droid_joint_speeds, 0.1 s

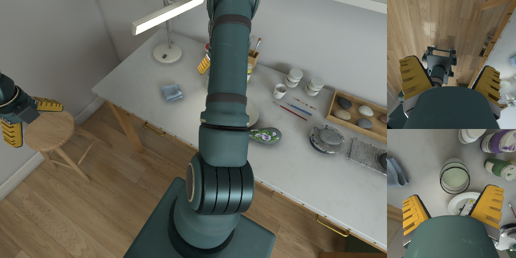R joints 54 36 -13 84 -2 43 -23, 312 -689 876, 0 0 -100, -64 -77 0, 87. L joints -34 46 -3 86 -17 61 42, 538 -90 1046, 0 0 -100, 0 -100 0, 87. Torso joints 110. Camera 45 -58 1492, 26 -44 -86, -86 -51 0

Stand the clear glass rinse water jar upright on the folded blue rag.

[0.06, 0.14, 0.02, -0.15, 0.03, 0.00, -0.03, 0.00, 0.00, 0.01, 0.00, -0.01, 0.00, 0.00, 0.00, 0.00, 0.000]
